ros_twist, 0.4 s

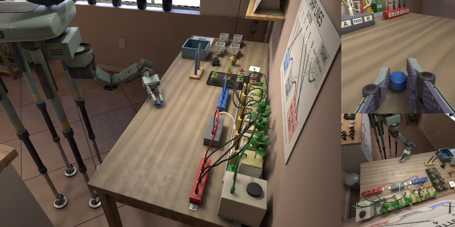R 598 -137 33, 26 -92 -30, -96 -27 0, 22. Base. Camera 610 -1104 724, 4 78 -63, 100 -6 -1

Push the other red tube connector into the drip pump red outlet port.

twist: {linear: {x: 0.000, y: 0.000, z: -0.010}, angular: {x: 0.00, y: 0.00, z: 0.00}}
gripper: {position: 0.017}
cmd_vel: {linear: {x: 0.000, y: 0.000}, angular: {z: 0.000}}
